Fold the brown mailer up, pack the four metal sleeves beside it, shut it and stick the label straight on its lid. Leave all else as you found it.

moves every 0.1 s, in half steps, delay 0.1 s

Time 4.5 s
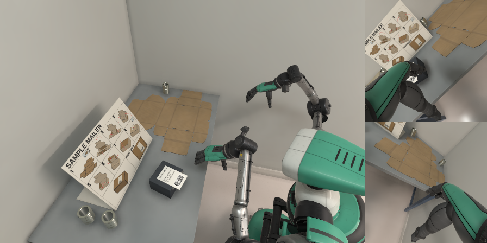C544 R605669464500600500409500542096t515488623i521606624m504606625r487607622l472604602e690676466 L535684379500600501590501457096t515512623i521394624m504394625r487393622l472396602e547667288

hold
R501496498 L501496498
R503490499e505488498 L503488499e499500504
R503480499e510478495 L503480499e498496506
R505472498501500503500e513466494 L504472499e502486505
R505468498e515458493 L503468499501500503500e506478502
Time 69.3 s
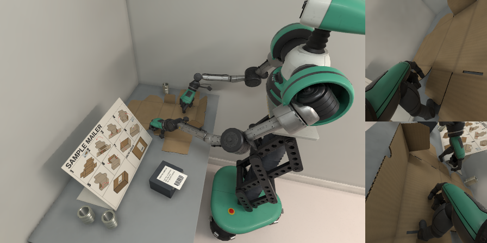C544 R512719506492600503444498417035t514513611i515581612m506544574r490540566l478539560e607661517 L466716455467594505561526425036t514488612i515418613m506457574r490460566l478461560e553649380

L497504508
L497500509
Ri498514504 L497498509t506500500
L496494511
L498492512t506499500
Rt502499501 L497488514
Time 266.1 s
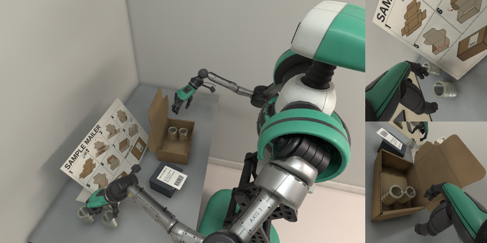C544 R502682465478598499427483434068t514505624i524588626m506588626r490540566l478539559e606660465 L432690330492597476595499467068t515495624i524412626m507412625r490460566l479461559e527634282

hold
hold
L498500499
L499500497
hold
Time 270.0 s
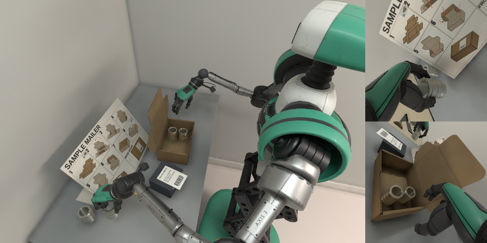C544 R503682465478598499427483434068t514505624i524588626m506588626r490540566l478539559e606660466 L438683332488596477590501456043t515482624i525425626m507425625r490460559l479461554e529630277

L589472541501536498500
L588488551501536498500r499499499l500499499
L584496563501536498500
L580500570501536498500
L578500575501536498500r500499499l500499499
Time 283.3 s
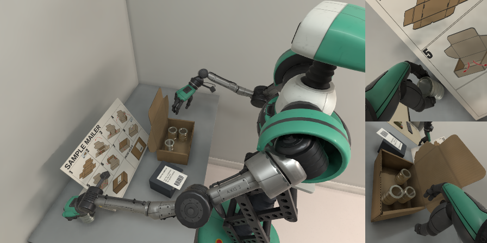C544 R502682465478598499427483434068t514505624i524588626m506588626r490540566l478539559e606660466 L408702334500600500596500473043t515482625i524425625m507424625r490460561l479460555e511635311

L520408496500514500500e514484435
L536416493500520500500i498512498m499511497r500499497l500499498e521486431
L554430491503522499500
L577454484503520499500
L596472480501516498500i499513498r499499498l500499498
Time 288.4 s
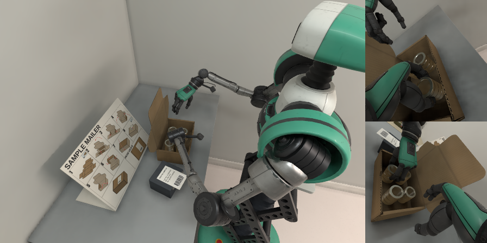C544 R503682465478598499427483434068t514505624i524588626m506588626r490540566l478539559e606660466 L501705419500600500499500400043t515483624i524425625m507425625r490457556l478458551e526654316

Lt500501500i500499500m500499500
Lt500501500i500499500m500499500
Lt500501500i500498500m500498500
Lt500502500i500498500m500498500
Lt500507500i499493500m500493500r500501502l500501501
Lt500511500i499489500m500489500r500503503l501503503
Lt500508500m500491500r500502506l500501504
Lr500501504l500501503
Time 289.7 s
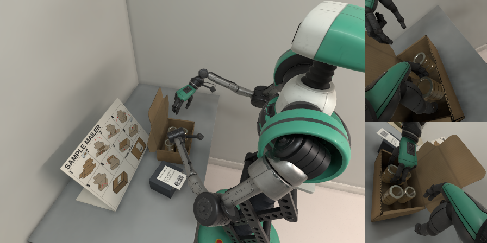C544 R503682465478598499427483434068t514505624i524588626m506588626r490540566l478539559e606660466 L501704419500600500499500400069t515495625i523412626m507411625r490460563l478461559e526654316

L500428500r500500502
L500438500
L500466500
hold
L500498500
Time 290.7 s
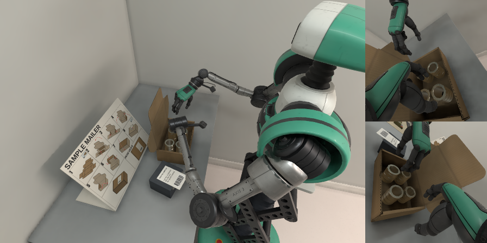C544 R503682465478598499427482434068t514505624i524588626m506588626r490540566l478539559e606660466 L500684419498600504507504400057t515490625i523417626m506417625r490460566l479461560e523651314

L503428497516468510500t500490500i500511500m500511500
L503430499516468508500t500492500i500505500m500505500
L501430498514468507500t500497500i500504500m500503500
L501432498514468507500t500501500
L503434499515468505500t500495499i500505499m500504499l500500499
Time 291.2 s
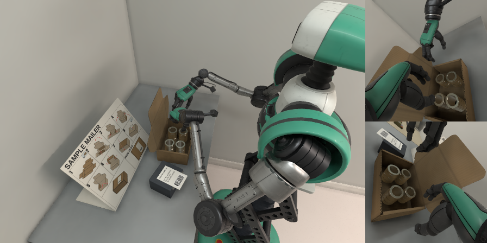C544 R503682465478598499427482434068t514505624i524588626m506588626r490540566l478539559e606660466 L501664419486598517534521408034t515478625i523429626m506429625r490460566l479461560e526652310

L503436499514470503500t500499500i500501500m500501500l500501500
L496436499512470502500t500498500
L480436504512470502500
L461438510513470500500
L435442516511472498500l500499500
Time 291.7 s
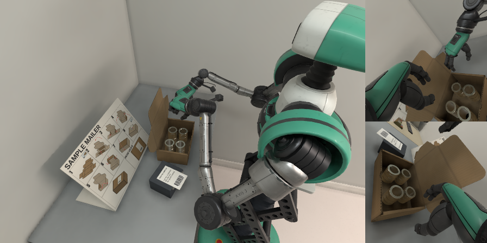C544 R503682465478598499427483434068t514505624i524588626m506588626r490540566l478539559e606660466 L498647419479594525558533425031t515476625i523431626m506431625r490460566l479462560e527654315

L416448522511474498500
L409454526511476498500
L412468529510476497500
L425486534512474496500
L446500534512478496500
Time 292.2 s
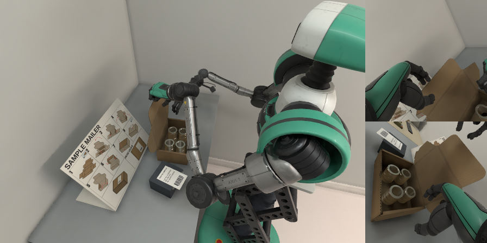C544 R503682465478598499427483434068t514505624i524588626m506588626r490540566l478539559e606660466 L476635426476593529575536445031t515476625i523431626m506431625r490460566l478461560e521650329

L474504521507488498500
hold
hold
L501500498
hold
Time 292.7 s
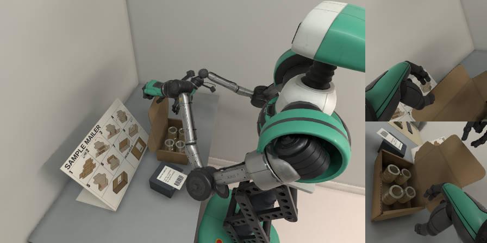C544 R503682465478598499427483434068t514505624i524588626m506588626r490540566l478539559e606660466 L471636430475592531580537453031t515476625i523430626m506431625r490460566l478461560e521649335

L498506499
L499520497
L499534496
L501540496500498500500
L501534496
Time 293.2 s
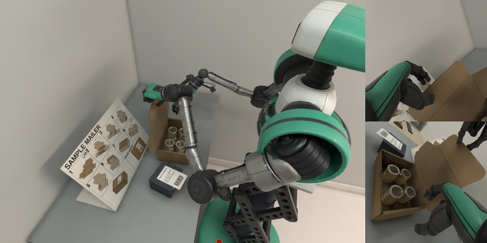C544 R503682465478598499427482434068t514505624i524588626m506588626r490540566l478539559e606660466 L470641429475592531580537453031t515476625i523430626m506431625r490460566l478461560e522651333

L501520498
hold
hold
hold
Lt500495500i500505500m500504500
Lt500494500i500506500m500505500
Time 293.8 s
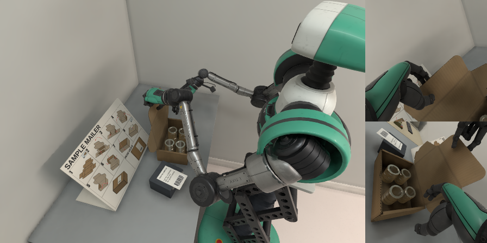C544 R503682465478598499427482434068t514505624i524588626m506588626r490540566l478539559e606660466 L470644429475592531580537453029t515476625i523431626m506431625r490460566l478461560e524652332

Li500506500m500505500
Lt499495500i500506500m500505500
Lt499496500i500506500m500505500
Lt500495500i500506500m500505500
Lt500495500i500506500m500505500
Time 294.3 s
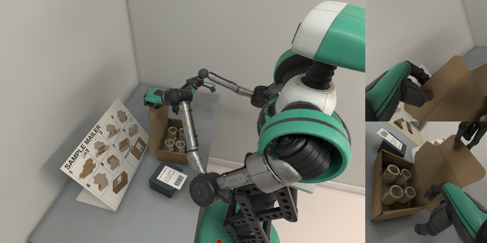C544 R503682465478598499427483434068t514505624i524588626m506588626r490540566l478539559e606660466 L470644429475592531580537453014t515468625i524440626m506439626r490460566l478461560e524652332

Lt500495500i500506500m500505500
Lt500499500i500502500m500505500
Li500501499m500506500
Lt500496499i499503499m500504500
Lt501485495i498510497m500504497r500500499l501500499
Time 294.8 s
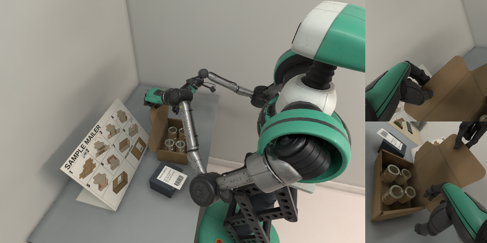C544 R503682465478598499427482434068t514505624i524588626m506588626r490540566l478539559e606660466 L471644429475592531580537453006t515466625i524443626m506447626r490460566l478461560e524652332

Lt502475491i497515495m500507495r500500497l501500497
Lt503470487i496518493m499509493
Lr500500497l501500497
Li496518493m499507496r500500497l501500498
L503498499502502505500t502473488l500500498
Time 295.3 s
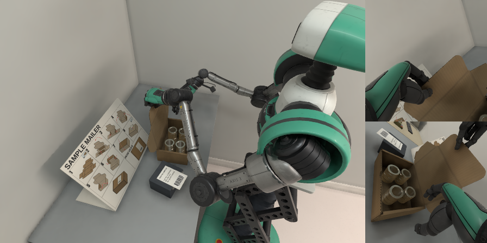C544 R503682465478598499427482434068t514505624i524588626m506588626r490540566l478539559e606660466 L471645429475592530580537453000t516462624i522445626m505451622r490460562l479461556e524652332

L516500495509500516500i499518492r500500497l500500498
L530502491514500526500
L539506490517500531500t502474488r500499497l500499498
L539512492519500532500
L536518493519502532500t500475488l500499498e550528452
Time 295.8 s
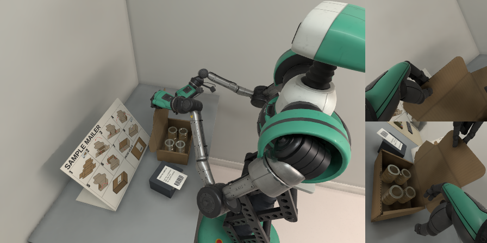C544 R503682465478598499427482434068t514505624i524588626m506588626r490540566l478539559e606660466 L476645428459582539572556458000t517461624i522445626m505451622r490460558l479460553e530657325

L534526495519502532500e554526455
L531534496517500529500t499476489m501508496r500499499l500499498
L527542496517500529500
L524548498517500529500t498479491m500510495
L519556500517500529500m498512493r499499499
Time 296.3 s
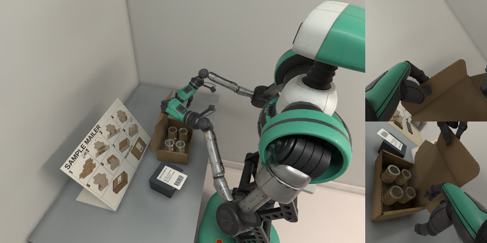C544 R503682465478597499427482434068t514505624i524588626m506588626r490540566l478539559e606660466 L484649426438559552552580471000t517458623i522444626m507448624r490459557l478458551e545665315

L513560500516500529500
L508562501514502528500
L502560501512502525500t500477490i498515494r500499500
L497552501512502519500
L497536503508502509500t501476489m501512494
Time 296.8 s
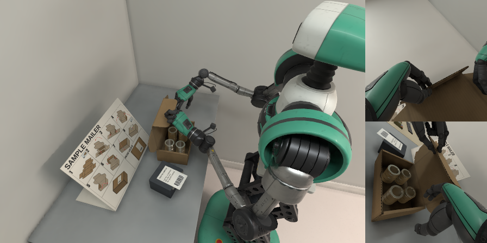C544 R503682465478597499427482434068t514505624i524588626m506588626r490540566l478539559e606660466 L487660425426533558529594483000t514461624i522447626m504446624r490458556l478458551e558669313

L497524503
hold
Lt500477490m499516492
Lm498518491
R500498506498502499500t501504500i500497500m500496500 Lt500485494i499510496m499512494
R504490520494508498500t501510500i500491500m500490500 L499512504t500496499i500502499m499503499
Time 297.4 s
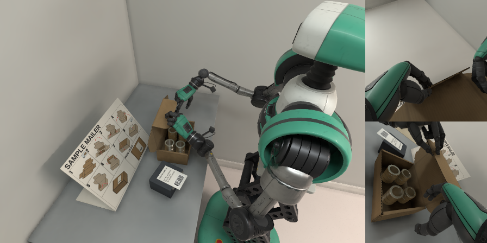C544 R503682465478597499427482434068t514505624i524588626m506588626r490540566l478539559e606660466 L487661425425528559525596486000t514460624i523446626m508445624r490457556l478458551e555668313

R508482532491514495500t500512500i500488500m500488500 L501510503t500501500i500499500m498499500
R507480536491516495500t500512500i500488500m500487499 L501506503t500501500i499499500m499499500
R507480536491516495500t500510500m500494499 L508498501t500502500i499499500m499498500
R505480534491516497500t500502500i500494500m500494500 L530488493497502497500t500502500i499499500m500498500
R502480532489516496500t500502500 L547482486498504495500t500507500i500491500m500493500r500501502l500501501
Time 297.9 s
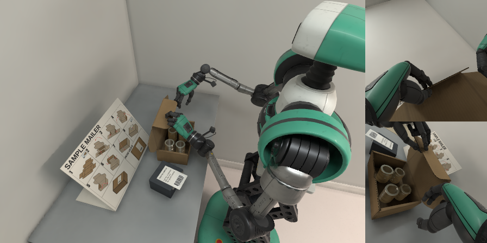C544 R505678472481598494419481444039t515520624i524574626m506573625r490540566l478539559e607659468 L488661425426530560526595485004t514462624i523443627m507442625r490457556l478458551e556668312

R500482530489514496500t500499500i500499500m501500500 L550478483496504494500t501513500i500482499m500486500r500502504l501502505
R498482529491514497500t500508499i499496499m500497499r500500499 L543480481494504492500i500485497m500488500r500501503l500501504
R495482526491516497500t500502500i500499500m500499500r500500501 L535484478495504490500i501490496m500493500r500501506l501502504
R494482523491516497500t500505499i499497499m500496499r500501500 L527486469493504485500i501499498m500499500l501501504
R493484521491516497500t500499500i500501500m500501500r500500501 L512486451489504477500i501503501r500501505l501501504
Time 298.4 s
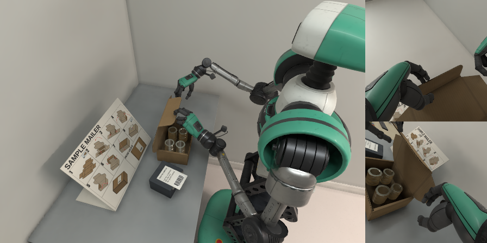C544 R505672480482598487412478458029t515525624i524569625m506569625r490540565l478539559e606657469 L499657421430537561532593480033t515475624i523425624m507427625r490459561l478460555e565668305

R490484518491516497500m500501500 L497486434487502470500i500505502r500500502
R487484513491516497500 L485488427488502468500m500502500r500500502
R486486510491516497500 L475494426486500466500e441452420
R484486509490516499500 L460498425486498466500l500500501e426438420
R480486508490516499500 L449500421489496464500t500501500e429428423
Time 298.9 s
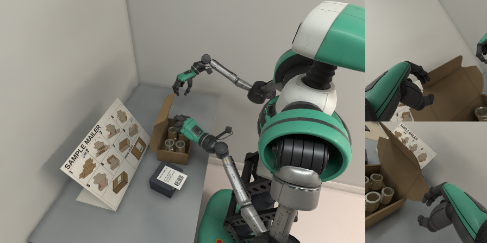C544 R502668484483597480406478474031t515524624i524570625m506570625r490540566l478539559e603656470 L499655404444560557553579469031t515476624i523430625m507429625r490460566l479461559e564660289

R480488510490516499500 L441502420489494464500
R477488511490516499500 L439504426489494464500
R475486511489516501500 L441502438491492465500
R473488510489516501500 L444504453493490466500
R471490509491516501500 L442510472493488466500
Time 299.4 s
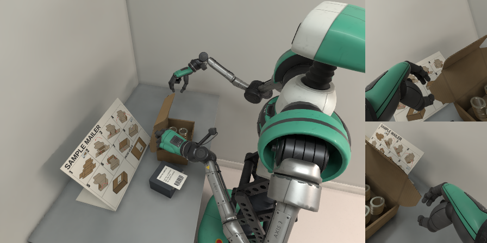C544 R496665487480594473403477490031t515524624i524570625m506570625r490540566l478539559e598655470 L484656384464580548576554465032t515477624i523430625m507430625r490460566l479461560e547639271

R470490509491516501500 L441514488493488466500
R466490505489516501500 L437520504493488466500e446508541
R470492502491512501500 L441520512493488470500
R482496502496508501500 L467512510
L492504504499498496500
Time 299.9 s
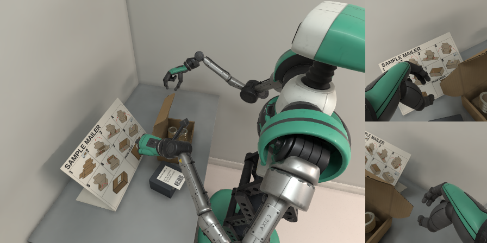C544 R488662488475591468403476506031t515524624i524570625m506570625r490540566l478539559e592654469 L469661382486591540592526472032t515477624i523430625m507430625r490460566l479461560e533637278

hold
hold
hold
hold
hold
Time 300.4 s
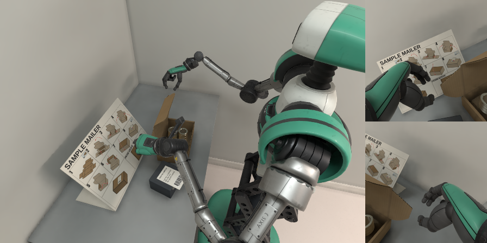C544 R487662488475591468403476508031t515524624i524570625m506570625r490540566l478539559e592654468 L468661382488591539593524473032t515477624i523430625m507430625r490460566l479461560e533638280

hold
R500500500
hold
hold
R496508482499504497500 L501508522499496496500
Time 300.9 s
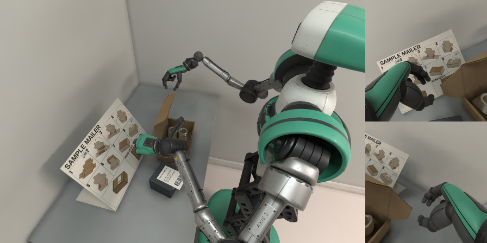C544 R487662488475591468403476508031t515524624i524570625m506570625r490540566l478539559e592654468 L468661382488591539593524473032t515477624i523430625m507430625r490460566l479461560e533638280

R490518463496508492500 L503516541501492492500
R486522453497508490500 L503520552501492490500
R486522453496508492500 L503520552501492490500
R488522454496510492500 L505518553501492492500
R490518456496508492500 L505516546501492492500
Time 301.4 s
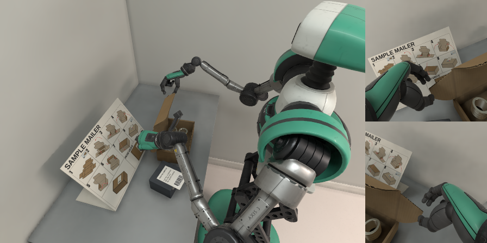C544 R485667480478592466403482514031t515524624i524570625m506570625r490540566l478539559e591656464 L469665392492592539596518478032t515477624i523430625m507430625r490460566l479461560e530646291

R495510473498504495500 L503510528
R497504490499502497500
R500500500 L502500501
L503500499500500500500
hold
